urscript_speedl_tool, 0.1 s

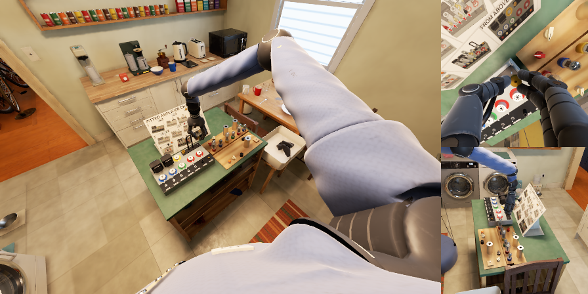R -149 733 726, 0 100 -1, 100 0 -7, 11, tips 0 -18 176, 15 15 178, -15 15 178. Base. Head -17 49. Camera 1716, 1 76 65, 100 -1 0

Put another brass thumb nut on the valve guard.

speedl(in_tool([-0.015, -0.034, 0.093, 0.08, 0.02, -0.46]), a=5)
rq_move(255)
set_thumb([0.000, 0.000, 0.000])
set_index([0.000, 0.000, 0.000])
set_middle([0.000, 0.000, 0.000])
set_base([0.000, 0.000, 0.00])
set_head([0.00, 0.00])
